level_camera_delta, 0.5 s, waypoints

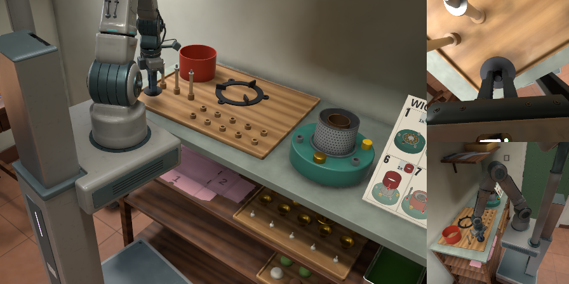R -179 718 1302, 0 100 0, 41 0 -91, 15. Base. Camera 786, 3 59 81, 100 -4 0

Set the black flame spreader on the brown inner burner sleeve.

R676453404500500499495 B500500500
